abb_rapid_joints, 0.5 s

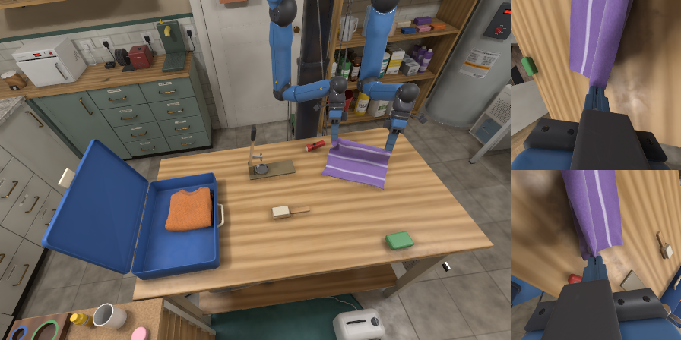R joints -41 -6 126 -24 -100 -27, 408 -45 99, 49 -10 -87, 75 -47 48, 2. L joints -2 2 117 13 -94 -114, 520 152 99, 42 -23 -88, -76 44 -48, 3. Torso joints 728. Base. Camera 1171 -445 837, -66 2 -75, 13 99 -8
T_ROB_R: MoveAbsJ [-41.4,-6.3,125.9,-23.9,-99.6,-27.3], vmax, fine, tool0;
T_ROB_R: g_MoveTo 2.5;
T_ROB_L: MoveAbsJ [-2.0,2.4,117.1,12.7,-93.5,-114.2], vmax, fine, tool0;
T_ROB_L: g_MoveTo 2.7;
Set_torso [727.9];
Set_base [0.0,0.0,0.0];

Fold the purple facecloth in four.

T_ROB_R: MoveAbsJ [-31.7,-1.0,120.9,-16.3,-102.5,-35.0], vmax, fine, tool0;
T_ROB_R: g_MoveTo 0.9;
T_ROB_L: MoveAbsJ [-6.0,10.4,107.2,8.5,-96.7,-111.2], vmax, fine, tool0;
T_ROB_L: g_MoveTo 1.6;
Set_base [0.0,-0.1,0.0];
